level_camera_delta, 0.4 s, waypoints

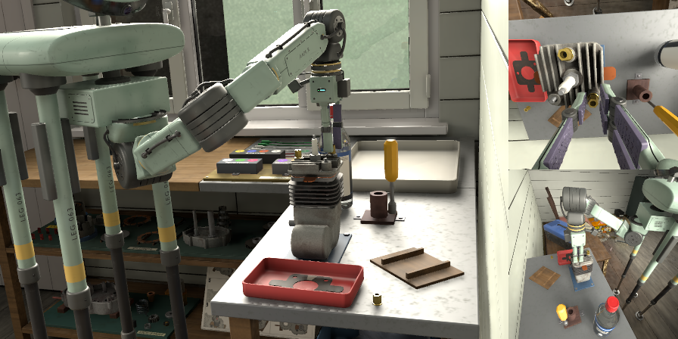R 142 302 1303, 0 100 0, 38 0 92, 20. Base. Camera 536, -2 26 97, 100 8 0

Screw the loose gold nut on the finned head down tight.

R501500497500394500500 B500500500
